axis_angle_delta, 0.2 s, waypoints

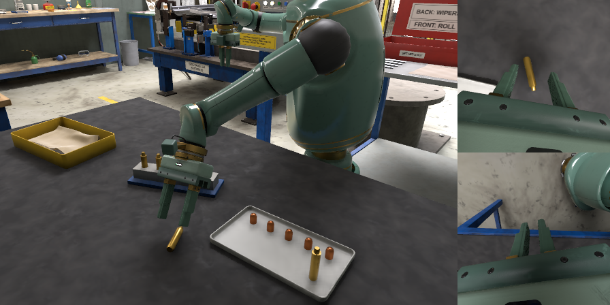R 420 -239 194, 1 0 -100, -94 35 -1, 16. L 400 626 55, 17 55 -82, 87 -47 -13, 53. Base. Camera 204 1190 486, 13 -89 -44, -99 -14 0

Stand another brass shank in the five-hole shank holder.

right position: 0.0 0.0 0.0
left position: -0.1 -0.1 0.0; rotation: 0.34 -0.41 0.85 8.8; gripper: 5.0
base: 0.0 0.0 0.0
